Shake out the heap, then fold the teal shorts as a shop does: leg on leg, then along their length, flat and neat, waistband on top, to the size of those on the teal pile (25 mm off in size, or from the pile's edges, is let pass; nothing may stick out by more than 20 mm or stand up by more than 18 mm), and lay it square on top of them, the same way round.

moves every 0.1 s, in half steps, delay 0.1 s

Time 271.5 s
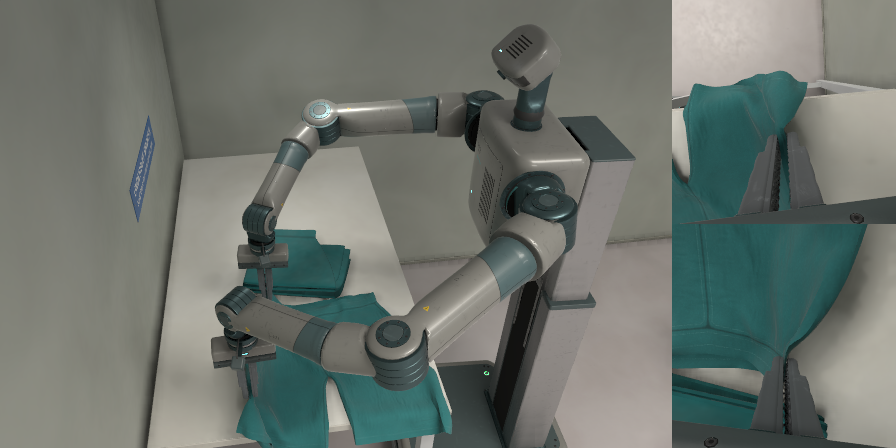C537 R453783542500600500400500496003e493683611 L452772455499600500402500481009e528691415

R526476506502496499500 L544458510
R526476506 L547460511
R526476506500496500500 L550462512
R527476508500496500500 L550460509
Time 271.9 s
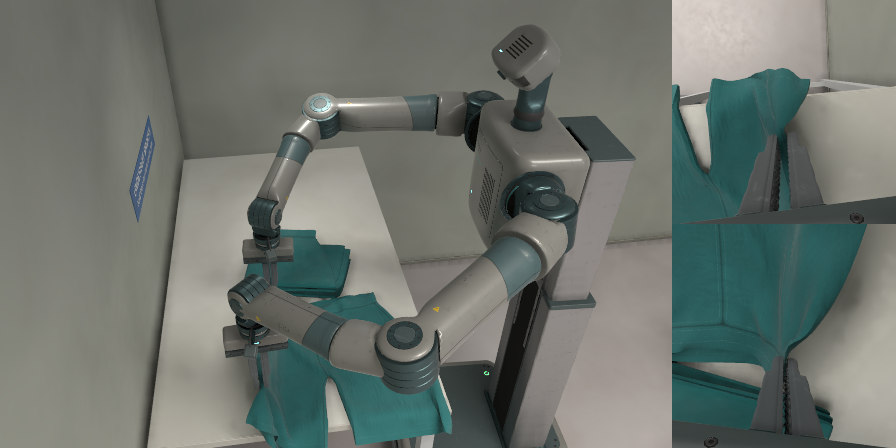C537 R457779543500600500400500493003e493680614 L459765456499600500402500481009e531687411

R527478508499496498500 L550462509
R529480507499496498500 L550466512
R528482505500496500500 L550470512
R528482505500496500500 L549474510
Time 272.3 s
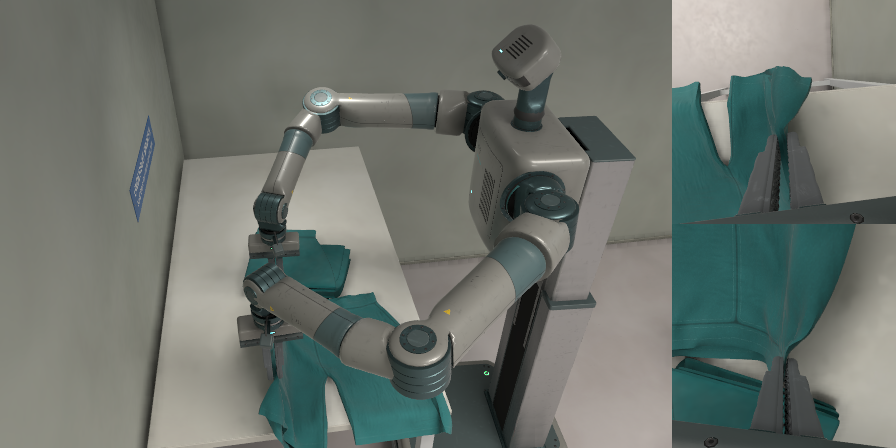C537 R461776544500600500400500491003e493677617 L467759458499600500402500481009e535685406

R529482507500496500500 L549474510
R529482507500496500500 L549474510
R527484508500496500500 L549474510
R527486508500496500500 L549478510
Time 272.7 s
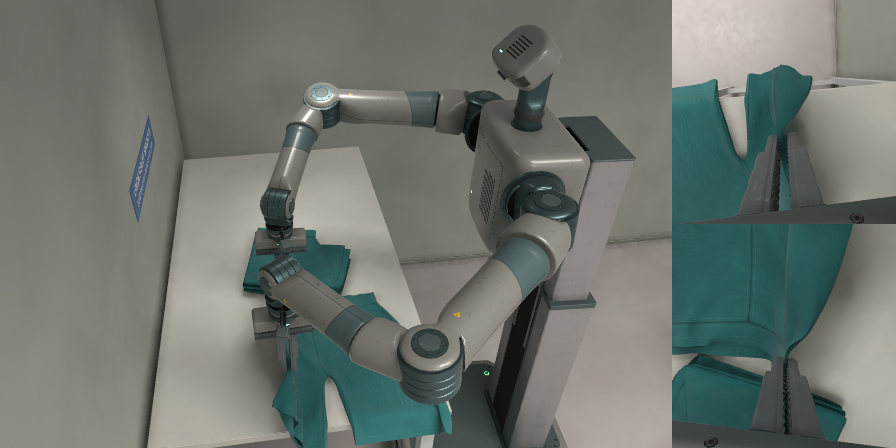C537 R465773545500600500401500489003e494675619 L475756459500600500402500481009e539683403

R527488508 L547484511e514490488
R526488506500496500500 L546486509
R526490506 L544486510
R526490506 L544486510
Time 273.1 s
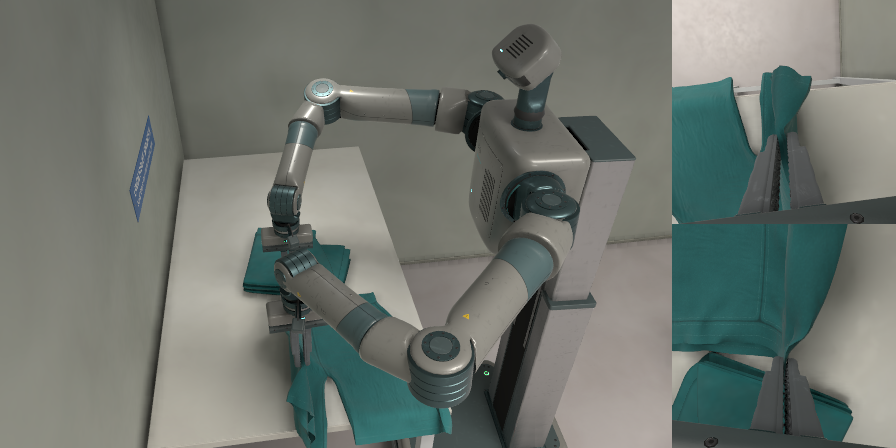C537 R469771545500600500401500487003e494673621 L482753461500600500402500481009e542682400

R526490506500498500500 L542486511
R519492506 L532490508
R512496505500498500500
hold
